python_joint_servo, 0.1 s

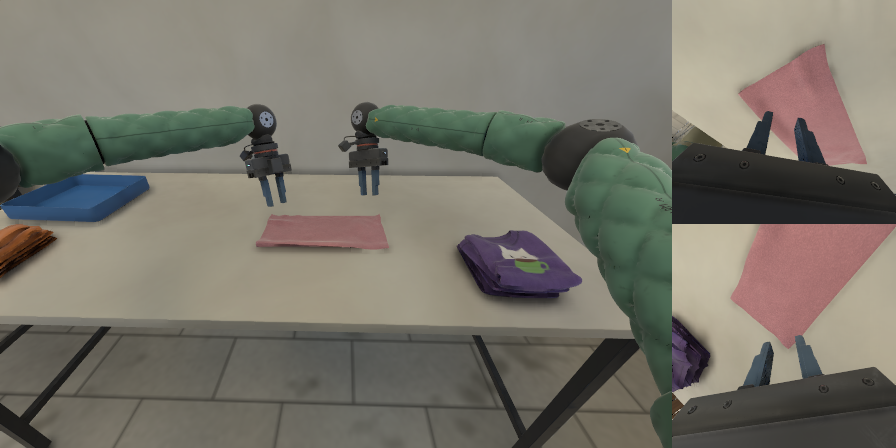R joints 101 25 -100 69 -66 106 -91, 891 -133 91, -37 -5 -93, 64 71 -29, 32. L joints 103 34 -100 84 118 -93 91, 836 137 93, -29 -15 -95, 66 -75 -8, 32. Torso joints 461. Base. Camera 155 -3 441, 85 -3 -53, -4 -100 0
right.servo_j([1.768, 0.437, -1.754, 1.213, -1.154, 1.844, -1.593])
right.gripper.move(0.032)
left.servo_j([1.796, 0.601, -1.747, 1.471, 2.068, -1.616, 1.591])
left.gripper.move(0.032)
torso.move(0.461)
base.move(0.000, 0.000, 0.000)

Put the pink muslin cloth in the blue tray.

right.servo_j([1.771, 0.439, -1.751, 1.233, -1.164, 1.822, -1.691])
left.servo_j([1.818, 0.613, -1.757, 1.547, 2.007, -1.587, 1.522])
torso.move(0.462)
